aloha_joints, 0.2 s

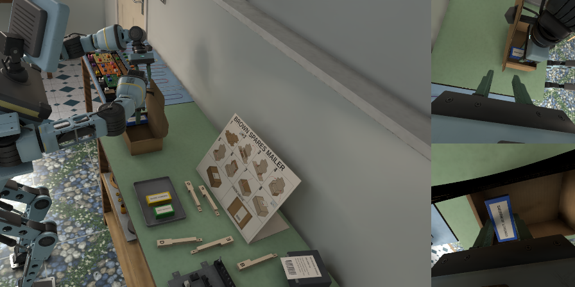R joints 126 -1 -90 61 93 -92 63, 579 42 76, 0 -1 -100, 0 -100 1, 43. L joints 128 28 -75 56 113 -91 -59, 656 164 205, -1 -54 -84, -100 2 0, 41. Torso joints 320. Base. Camera 174 -1268 1017, 44 66 -61, 88 -45 14
[2.242, 0.494, -1.308, 0.972, 1.978, -1.596, -1.029, 0.37, 2.204, -0.022, -1.565, 1.064, 1.620, -1.610, 1.092, 0.39, 0.320, 0.000, 0.000, 0.000]

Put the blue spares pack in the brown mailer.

[2.241, 0.495, -1.308, 0.974, 1.978, -1.596, -1.028, 0.37, 2.157, -0.026, -1.610, 1.057, 1.601, -1.549, 1.096, 0.38, 0.320, 0.000, 0.000, 0.000]
